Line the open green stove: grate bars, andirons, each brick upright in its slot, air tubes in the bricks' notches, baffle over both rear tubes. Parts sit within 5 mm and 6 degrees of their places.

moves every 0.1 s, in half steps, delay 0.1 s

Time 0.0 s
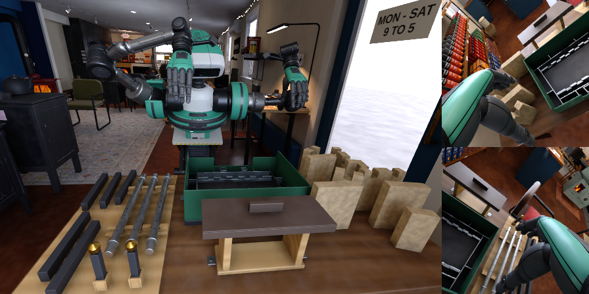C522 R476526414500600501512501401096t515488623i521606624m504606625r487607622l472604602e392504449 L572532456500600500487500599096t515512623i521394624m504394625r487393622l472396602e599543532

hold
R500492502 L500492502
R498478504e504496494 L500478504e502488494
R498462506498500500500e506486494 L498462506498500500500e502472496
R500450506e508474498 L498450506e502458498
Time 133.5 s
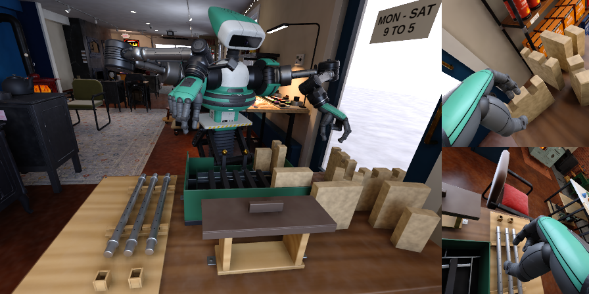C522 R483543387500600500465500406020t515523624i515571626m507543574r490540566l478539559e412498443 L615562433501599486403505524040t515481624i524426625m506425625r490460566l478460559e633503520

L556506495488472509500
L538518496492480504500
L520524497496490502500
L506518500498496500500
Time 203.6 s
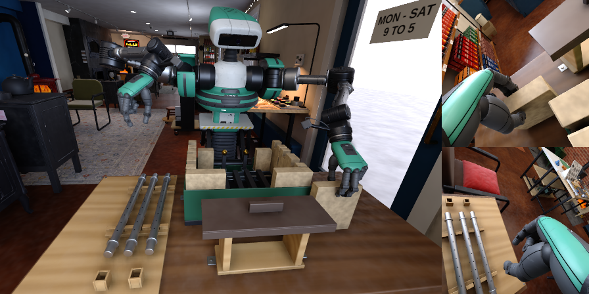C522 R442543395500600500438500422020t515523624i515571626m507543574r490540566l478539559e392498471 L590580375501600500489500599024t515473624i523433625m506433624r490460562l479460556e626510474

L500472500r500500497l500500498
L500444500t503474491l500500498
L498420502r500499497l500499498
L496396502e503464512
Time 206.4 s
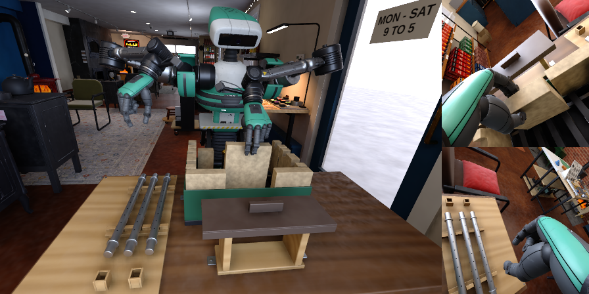C522 R442543395500600500438500422020t515523624i515571626m507543574r490540566l478539559e392498471 L525559392500600500489500599024t515473624i524434625m507434625r490458556l478458551e599493454

Lt503473490r500499500
hold
hold
hold
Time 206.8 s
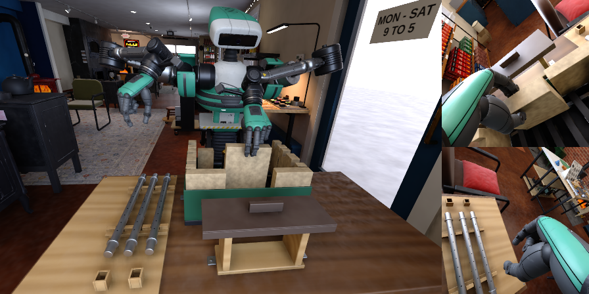C522 R442543395500600500438500422020t515523624i515571626m507543574r490540566l478539559e392498471 L525560392500600500489500599024t515473624i524434625m507434625r490457556l478458551e598493454

hold
hold
hold
L504496496500498500500
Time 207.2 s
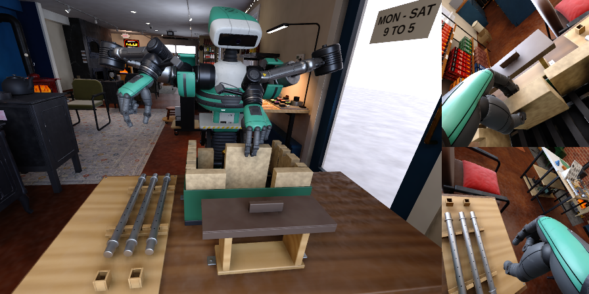C522 R442543395500600500438500422020t515523624i515571626m507543574r490540566l478539559e392498471 L525560392500600500489500599024t515473624i524434625m507434625r490457556l478458551e598493454

L505498486
L507504476500498500500
L508506466500496500500
L508506462
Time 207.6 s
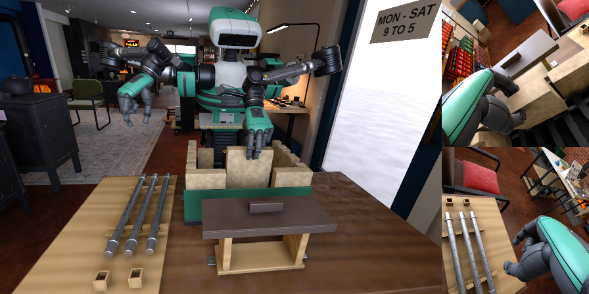C522 R442543395500600500438500422020t515523624i515571626m507543574r490540566l478539559e392498471 L527562386501600500486500599024t515473624i524434625m507434625r490457556l478458551e597495452

L506506462
L503510472
L501514484
L502516496
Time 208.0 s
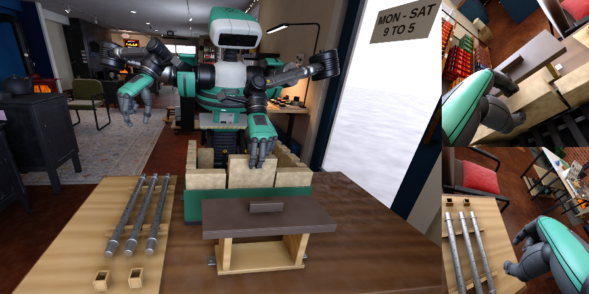C522 R442543395500600500438500422020t515523624i515571626m507543574r490540566l478539559e392498471 L527565380500600500486500599024t515473624i524434625m507434625r490457556l478458551e595498450

L500516500e498504498
L500514502e494502496
L500510502e498504498
L500504502e500500500
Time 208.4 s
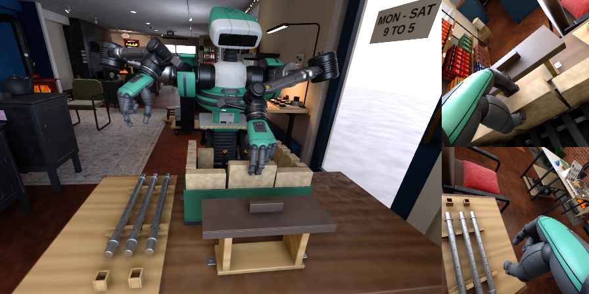C522 R442543395500600500438500422020t515523624i515571626m507543574r490540566l478539559e392498471 L527569380501600500486500599024t515473624i524434625m507434625r490457556l478458551e595499450

hold
hold
hold
L500506502
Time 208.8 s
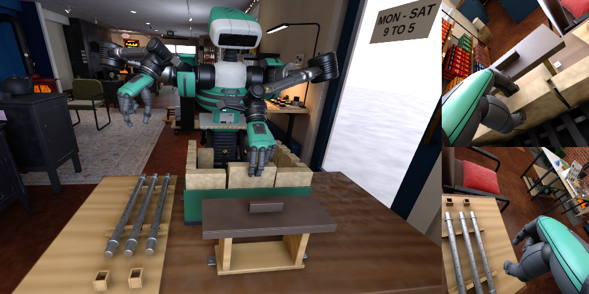C522 R442543395500600500438500422020t515523624i515571626m507543574r490540566l478539559e392498471 L527570380500600500486500599024t515473624i524434625m507434625r490457556l478458551e594499450

L500518502
L500524502t504472490
L500524500t503479493i498510497m499509496
L500512502t501493498i499503499m500503499
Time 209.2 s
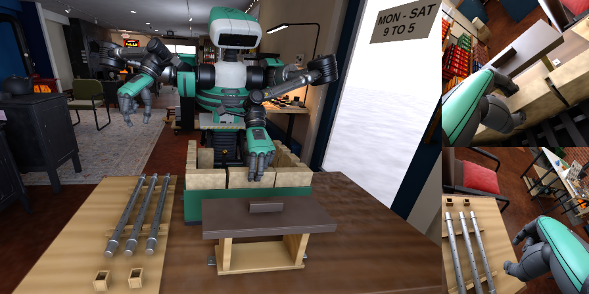C522 R442543395500600500438500422020t515523624i515571626m507543574r490540566l478539559e392498471 L527575380500600500486500599024t516473624i524434625m507434625r490457556l478458551e594502449

Lt500501500i500499500m500499500
Lt500501500i500499500m500499500
Lt500501500i500499500m500498500
Lt500502500i500498500m500498500
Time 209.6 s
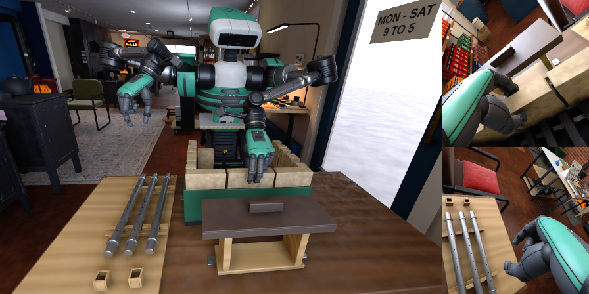C522 R442543395500600500438500422020t515523624i515571626m507543574r490540566l478539559e392498471 L527575380500600500486500599029t516476624i524432625m507432625r490457556l478458551e594502449

Lt500505500i500495500m500495500r500501501l500501501
L500500500t499505500r500502504l500502504
Lt499503500i500497500l500501503
Lr500502504l501502503
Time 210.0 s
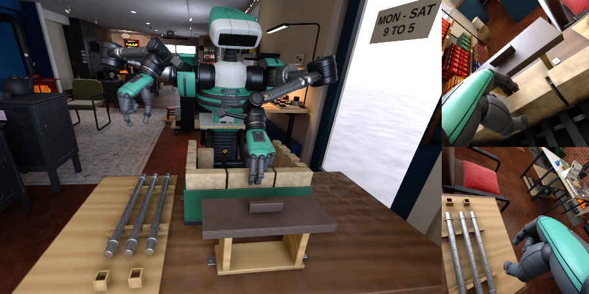C522 R442543395500600500438500422020t515523624i515571626m507543574r490540566l478539559e392498471 L528576380500600500486500599038t515481624i524428625m507427625r490459560l478460554e594502449

Lt500499500r500501505l501501504
hold
Lr500499503l500499503
Lr500500502l500500502
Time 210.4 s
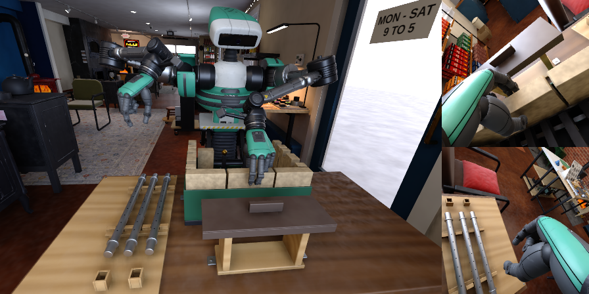C522 R442543395500600500438500422020t515523624i515571626m507543574r490540566l478539559e392498471 L527576380500600500486500599038t515480624i524427625m507427625r490460565l478461558e594502449

hold
Lr500500501
hold
hold
L500500500
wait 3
Rt500499500i500502500m499500501
Rt500492502i501510502m499501512
Rt500480502i502521502m498513534
Rt500471499i505525499m499542546
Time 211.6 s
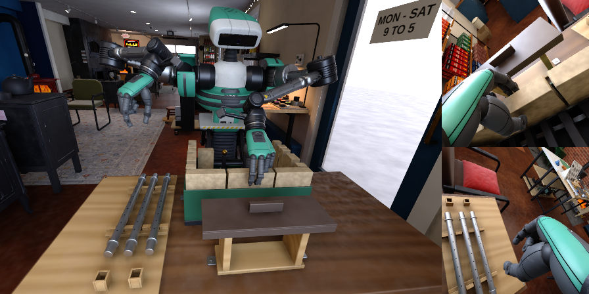C522 R442543395500600500438500422029t515517626i516579627m506543582r490540566l478539559e392498471 L527576380500600500486500599038t515480624i524427625m507427625r490460566l478461560e594502449

Rt500475497i506522496m500554536
Ri506513497m502547515
Rm502525501
Rm501510499
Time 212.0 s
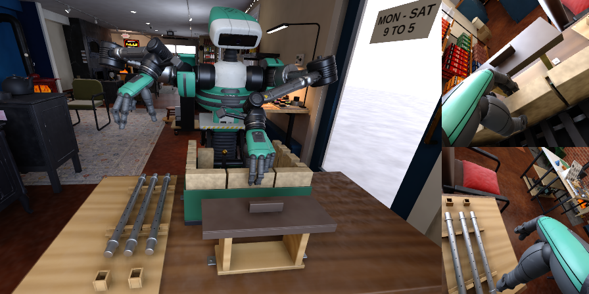C522 R442543395500600500438500422096t515489623i523603625m506600626r490540566l478539559e392498471 L527576380500600500486500599038t515480624i524427625m507427625r490460566l478461560e594502449

hold
R500504500500502500500t500504501i500492501m500493500 L500490500
R498512496500506500500t500510501i500486501m500488500 L500476500
R496528492500512500500t500514501i500486501m500488500 L508454506
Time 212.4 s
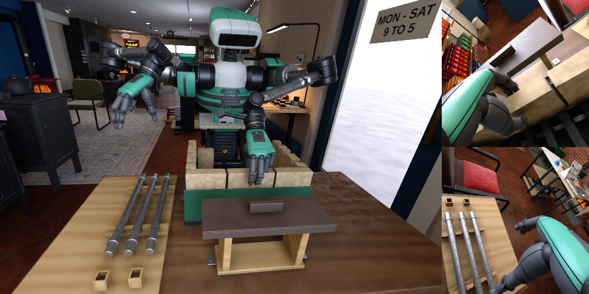C522 R442543395500600500437500422095t515491624i523600625m506601625r490540566l478539559e392498470 L527574380500600500486500599038t515480624i524427625m507427625r490460566l478461560e594501449

R493544488500520500500t500512500i500488500m500488500 L523432511e525462521
R491558484500526500500t500511500i500488500m500488500 L545426522
R487572481500532500500t500512500i500489500m500488500e516512465 L572442534500498500500
R487580479500536498500t500512500i500489500m500488500 L588458544
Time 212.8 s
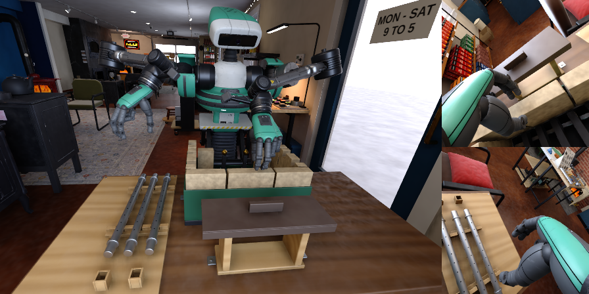C522 R440554392500600500425500434062t515507625i523583626m506585625r490540566l478539559e395499464 L535561383500600499486501599038t515480624i524427625m507427625r490460566l478461560e604494456

R489580477500536500500t500511500i500488500m500488500 L596470547
R487580477500536500500t500510500i500495500m500493500 L598474547e578500574
R487582479500536500500t500508500i500496500m500495500 L598476547e574504582
R487582479498536498500t500503500i500498500m500497500 L596474547e568512587
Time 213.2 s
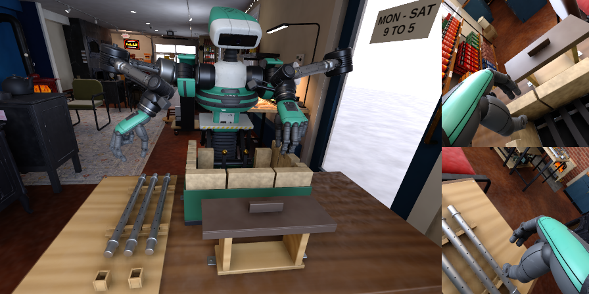C522 R438570388500600500411500454037t515520625i523571626m506573625r490540566l478539559e400501457 L553555392500600499485501599038t515480624i524427625m507427625r490460566l478461560e618494468

R487582479500536500500m500499500 L596476547e565520593
R487576481500534500500t500506499i500496499m500496499r500500499l501500499 L598474547502500500500e555526593
R491574484500526500500t500501500i500499500m500499500r500501500l501500500e527538471 L598474547e547532596
R494562490498516500500e515542481 L596474547e539538594
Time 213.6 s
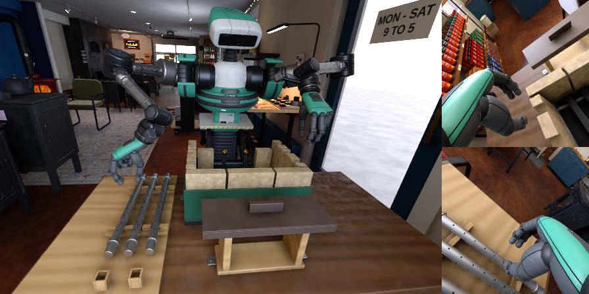C522 R434590383501600500402501482027t515526624i523568625m506569625r490540565l479539559e409508446 L577548403500600499485501599038t515480624i524427625m507427625r490460566l478461560e634500494

R496546496498508500500r500500501l500500501 L596476547e529544591
R498526498i500501500 L590476544e520544581
R500510500 L580478538e511538568
L560486529502500500500
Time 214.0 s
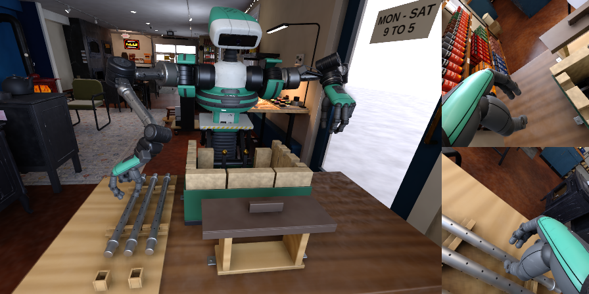C522 R434599382501600500401501487030t515524625i523569626m506569625r490540566l479539560e411512444 L598543413500600499485501599038t515480624i524427625m507427625r490460566l478461560e639509512

L535490516
L516496507
L506498502
hold
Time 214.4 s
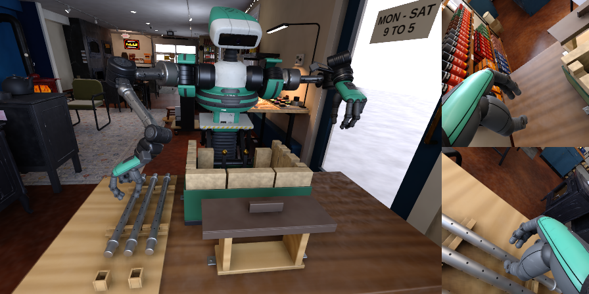C522 R434599382501600499401501487030t515524625i523569626m506569625r490540566l479539560e411512444 L605541416500600500485500599038t515480624i524427625m507427625r490460566l478461560e639511515

hold
hold
R498512502
R496526502
R498534502
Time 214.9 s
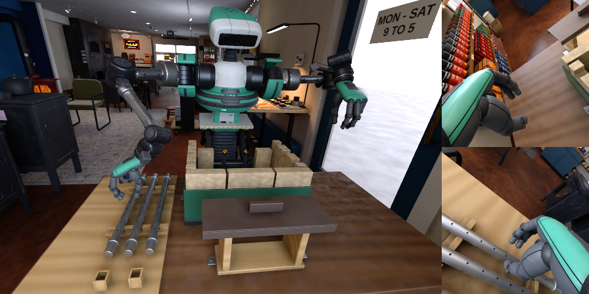C522 R433601382501600500401501487030t515524625i523569626m506569625r490540566l479539560e411513444 L605541416500600500485500599038t515480624i524427625m507427625r490460566l478461560e639511515

R500534502t500501500i500499500
R500530502t500506499i500497500m500498500r500500499l500500499
R500522500t500503500l501500500
Rt500504499l501500500
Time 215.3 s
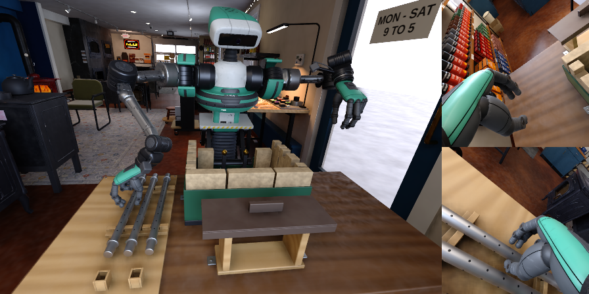C522 R433608382501600499401501487026t515527624i523568626m506568625r490540566l479539559e412516443 L605541416500600500485500599038t515480624i524427625m507427625r490460566l478461560e639511515

R502502500t501509498i500496499m500496499r500500498l500500499
R502500500t501511497i500495498m500495498r500500497l500500497
Rt501514496i499494498m500494498r500500497
R500496500t501513496i499493498m500494498r500500497l501500497
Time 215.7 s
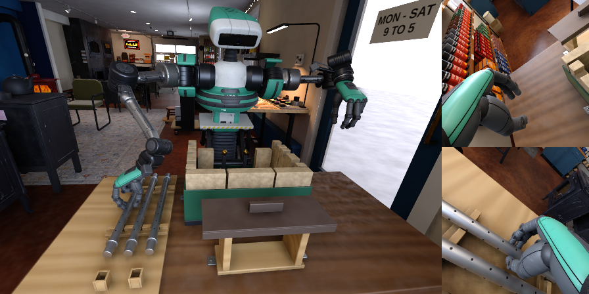C522 R434609382501600499401501487018t516532623i524565625m506565625r490540564l479539558e413516442 L605541416500600500485500599038t515480624i524427625m507427625r490460566l478461560e639511515

R500488500t501514496i499492498m499493498r500500497
R500474500r500500497l501501498
R500448502t501514496i499492498m500492498r500500497l500500498
R502426502t501515495i499491498m500492497l500500498
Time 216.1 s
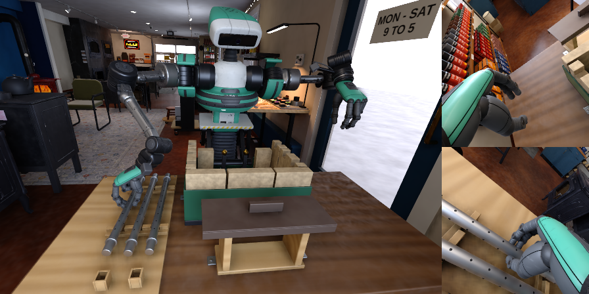C522 R434605382501600500401501487017t515533623i523564625m506564625r490540560l479540554e411514444 L605541416500600500485500599038t515480624i524427625m507427625r490460566l478461560e639511515

R506404502500496500500r500501498l500500498 L500498502
R514392505500492500500
R527392511500486500500
R539398514502480500500r499501499l500501499
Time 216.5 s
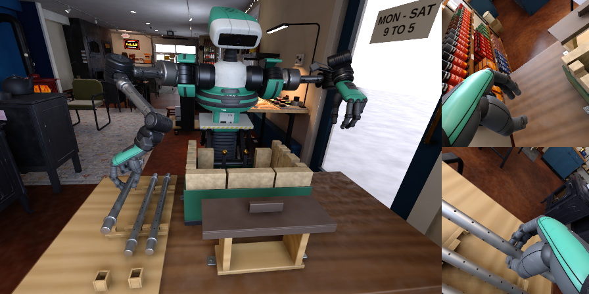C522 R436584383501600499401501483016t515532623i524564625m506564625r491541558l479540552e407506448 L605541416500600500485500599038t515480624i524427625m507427625r490460566l478461560e639511515

R555412519502474500500
R567428523500468500500e504468506
R573450526500462500500r500501499l500501499e510472499
R573466526500462500500e510476498
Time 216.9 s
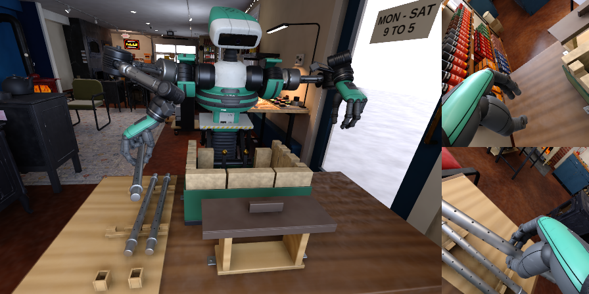C522 R449567387501600499408501462016t515532623i524564625m506564625r490541557l478541552e407499449 L605541416500600500485500599038t515480624i524427625m507427625r490460566l478461560e639511515

R573476526500462500500
R575474524500462500500
R573478526500462500500
R573476526500462498500
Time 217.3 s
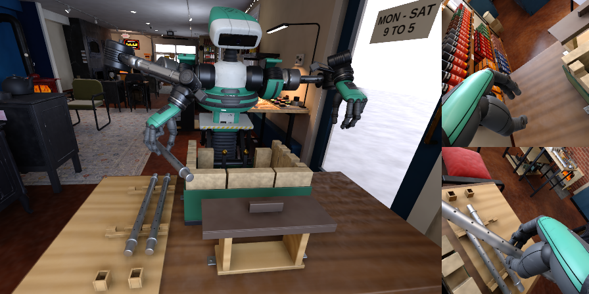C522 R465562393501600500422501437016t515532623i524564625m506564625r490542556l478542551e410496447 L605541416500600500485500599038t515480624i524427625m507427625r490460566l478461560e639511515

R573476526500462498500
R575476526500462500500
R573478526500462500500
R573478526502462498500
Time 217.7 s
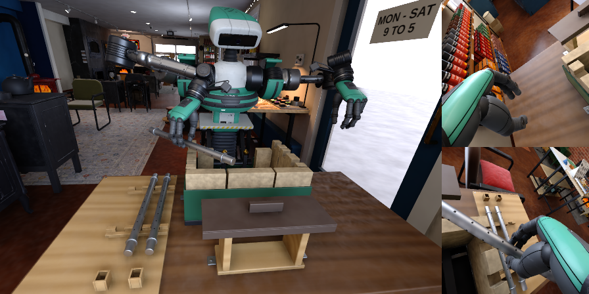C522 R481557399501600500444500417016t515532623i524564625m506564625r490542556l478542551e415493445 L605541416500600500485500599038t515480624i524427625m507427625r490460566l478461560e639511515

R573476526502462498500e529482489
R573476526500462500500e531478488
R573476526498462500500e531482488
R573476526500462498500e531488488
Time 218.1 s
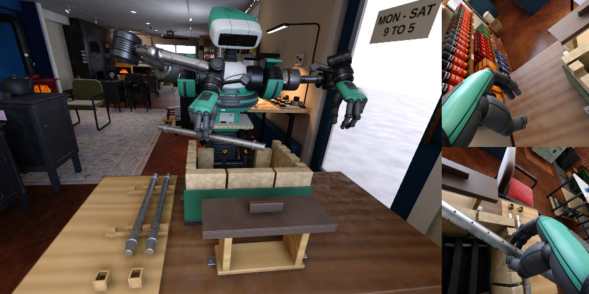C522 R495553404501600501467501406016t515532623i524564625m506564625r490542556l478542551e420490443 L605541416500600500485500599038t515480624i524427625m507427625r490460566l478461560e639511515

R573476526500462498500e531490488
R573480526500464498500e535488488
R571500524500464500500
R563524523500468500500
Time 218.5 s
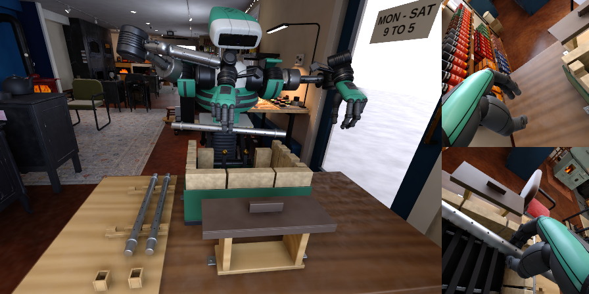C522 R514549410501600501498501400016t515532623i524564625m506564625r490542556l478542551e430487439 L605541416500600500485500599038t515480624i524427625m507427625r490460566l478461560e639511515

R543548516500478498500
R522562507500488498500
R508552504
R502534502
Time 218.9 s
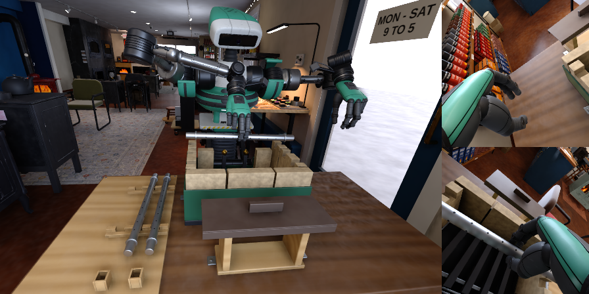C522 R522560413501600501513501401016t515532623i524564625m506564625r490542556l478542551e435492435 L605541416500600500485500599038t515480624i524427625m507427625r490460566l478461560e639512515

R500514500
hold
R498498500
hold
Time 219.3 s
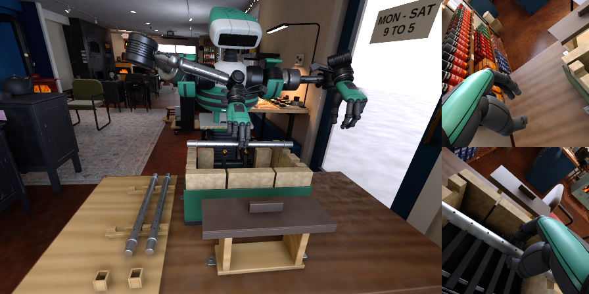C522 R522563413501600501513501401016t515532623i524564625m506564625r490542556l478542551e435493435 L605541416500600500485500599038t515480624i524427625m507427625r490460566l478461560e639511515

hold
R502506502
R504516502500500498500
R504524502
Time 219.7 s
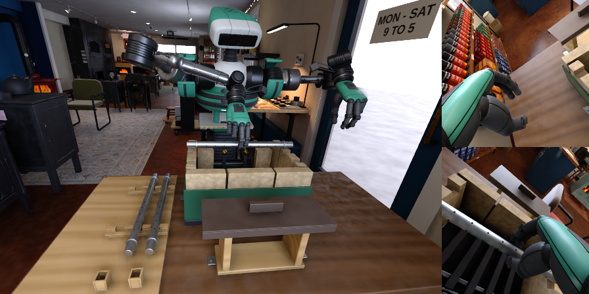C522 R522565413501600501513501401016t515532623i524564625m506564625r490542556l478542551e435494434 L605541416500600500485500599038t515480624i524427625m507427625r490460566l478461560e639512515

R502528502
R502530502
R500528502
R500522502
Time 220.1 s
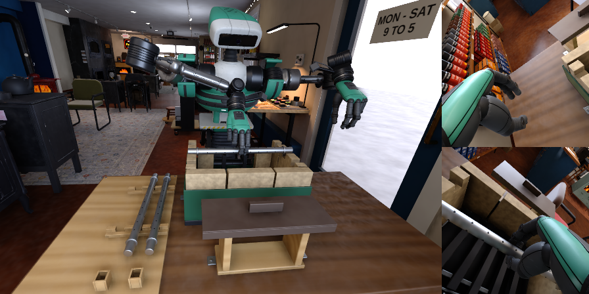C522 R523571413502600501513501401016t515532623i524564625m506564625r490542556l478542551e437498433 L605541416500600500485500599038t515480624i524427625m507427625r490460566l478461560e639512515

R500516500
hold
hold
hold
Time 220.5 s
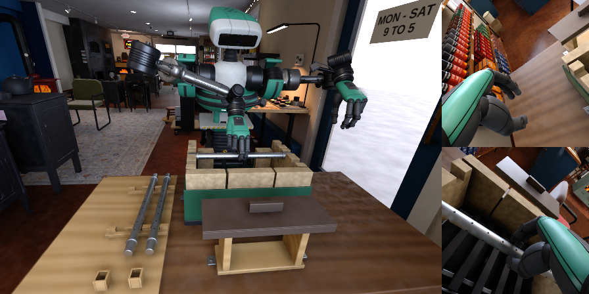C522 R523574413502600501513501401016t515532623i524564625m506564625r490542556l478542551e437499432 L605541416500600500485500599038t515480624i524427625m507427625r490460566l478461560e639511515

R500500500t501512496i499494498m500495498r500501500
Rt500504499i500498499m500498499
Rt500499500i500501500m500501500r500499500
Rt500499500i500501500m500501500r500499500
Rt500498500i500502500m500502500
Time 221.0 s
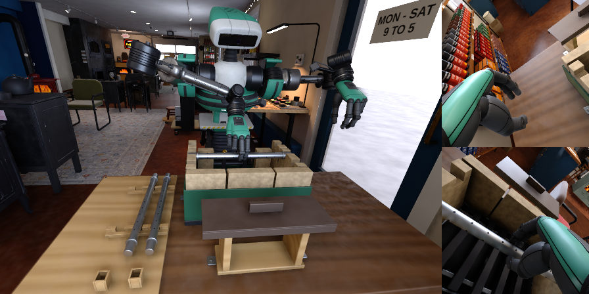C522 R523574413502600501513501401019t515531624i524565625m506565625r490542556l478542551e437499432 L605541416500600500485500599038t515480624i524427625m507427625r490460566l478461560e639511515

Rt500498500i500502500m500502500
Rt500497500i500503500m500503500
Rt500497500m500502500r500499502l500499501
Rt500497500r500499506l500498505
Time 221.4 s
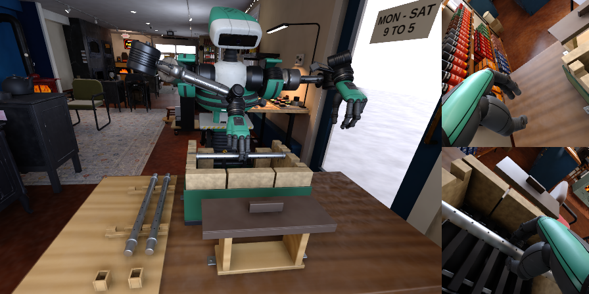C522 R523574413502600501513501401025t515528624i524568625m506568625r490542556l478542551e437499432 L605541416500600500485500599038t515480624i524427625m507427625r490460566l478461560e639512515

Rt500497500i500501500m500501500l500499504
R500498500l501498503
R498484500r500500502l501499504
R498464500500502500500r500500502
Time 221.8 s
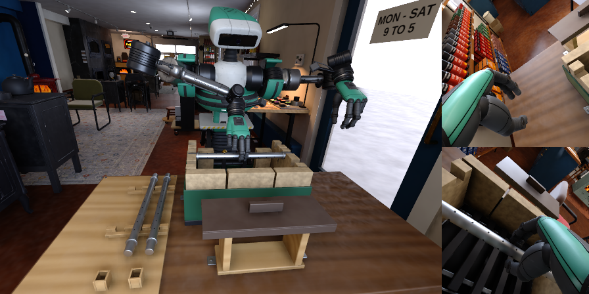C522 R523574413502600501513501401029t515525624i524569625m506569625r490541562l478539556e437498433 L605541416500600500485500599038t515480624i524427625m507427625r490460566l478461560e639512515

R494438500500504500500r500500502l500501503e489466513 Le500500502
R486420495500506500500r500500502l500500502e479458519
R465438488502518502500r500500502
R443468479504532504500
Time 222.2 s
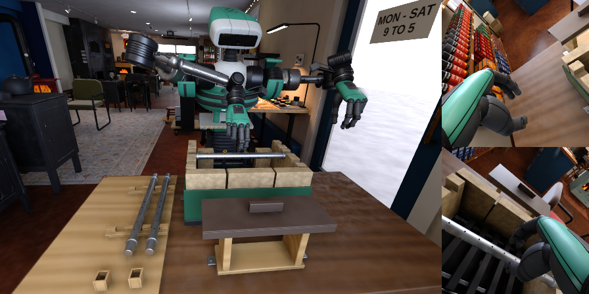C522 R521560412502600501508501400029t515525624i524569625m506569625r490541565l479539559e433491436 L605541416500600500485500599038t515480624i524427625m507427625r490460566l478461560e639511515

R435492473504538504500
R432504471502538504500
R433508473502538504500
R435506475504538504500
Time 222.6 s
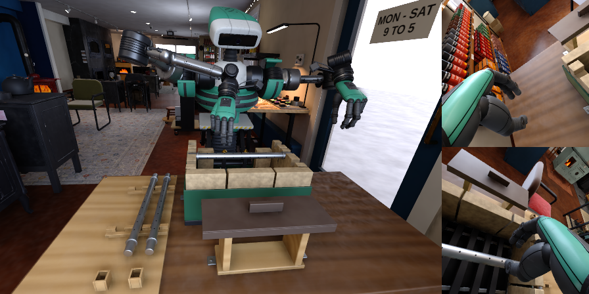C522 R506559407500600503480503402029t515525624i524569625m506569625r490541566l479539560e427492438 L605541416500600500485500599038t515480624i524427625m507427625r490460566l478461560e639511515

R435508475504538504500
R435510473502540506500
R435508473502540506500
R435508473504538504500e484500509
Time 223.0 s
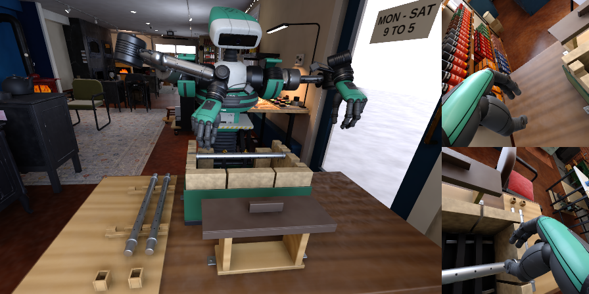C522 R492561401499600506452505412029t515525624i524569625m506569625r490541566l479539560e422494440 L605541416500600500485500599038t515480624i524427625m507427625r490460566l478461560e639511515

R435508473504538504500
R435506473502538504500
R433508475502538506500
R433508473502538506500
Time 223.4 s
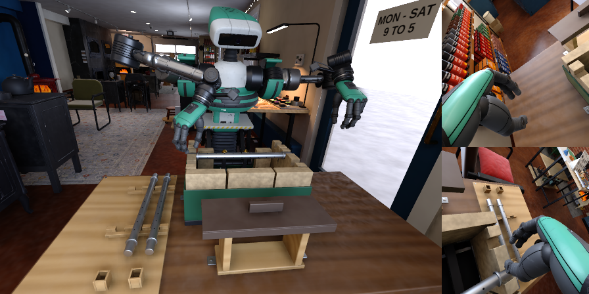C522 R477562395498600509429505430029t515525624i524569625m506569625r490541566l479539560e419495442 L605541416500600500485500599038t515480624i524427625m507427625r490460566l478461560e639511515

R435508473504538504500
R435510473504538504500
R433512473502538504500
R435520475502538504500
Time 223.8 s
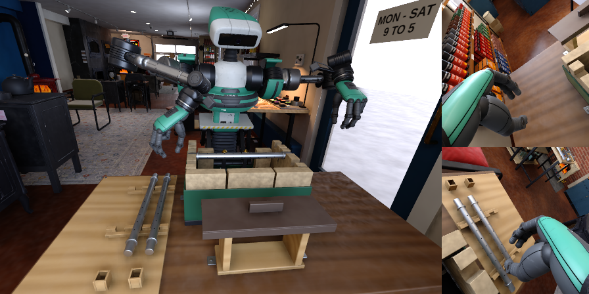C522 R463565389498599512411504454029t515525624i524569625m506569625r490541566l479539560e416498442 L605541416500600500485500599038t515480624i524427625m507427625r490460566l478461560e639511515

R437542475504536504500
R439564475504534504500
R451586480502528504500
R467600486500520504500e517538483
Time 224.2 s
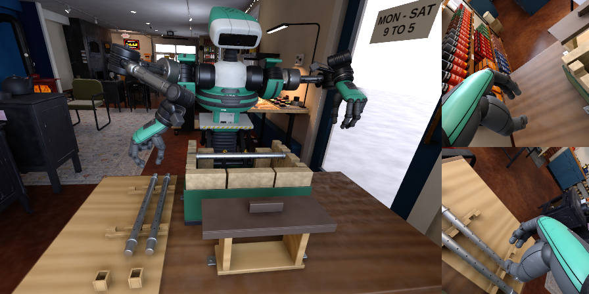C522 R449575384500599516402503479029t515525624i524569625m506569625r490541566l479539560e417504440 L605541416500600500485500599038t515480624i524427625m507427625r490460566l478461560e639511515

R482600493500512502500e519538483
R492586496e515538487
R496562500e513528489
R500536500498500500500
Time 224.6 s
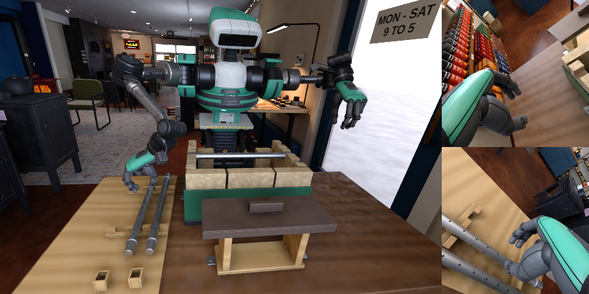C522 R445596383500599517401502487029t515525624i524569625m506569625r490541566l479539560e421512437 L605541416500600500485500599038t515480624i524427625m507427625r490460566l478461560e639511515

R500516502
hold
R500498500
hold
